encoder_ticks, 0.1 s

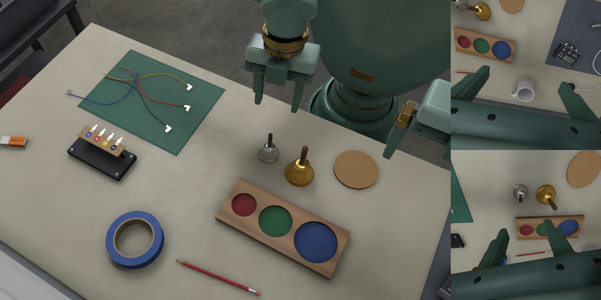R joints 119 31 -94 111 135 -105 102, 452 -91 206, 12 3 -99, -20 98 1, 56. L joints 130 27 -97 73 162 -131 95, 542 170 328, 0 0 -100, 0 100 0, 110. Torso joints 282. Camera 876 82 788, -42 -30 -86, -50 86 -5
3403,2398,984,3312,3579,848,3204,56,3528,2351,940,2876,3891,556,3130,110,282

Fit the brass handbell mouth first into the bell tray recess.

3357,2349,986,3360,3488,886,3253,56,3532,2352,939,2876,3894,554,3131,110,280
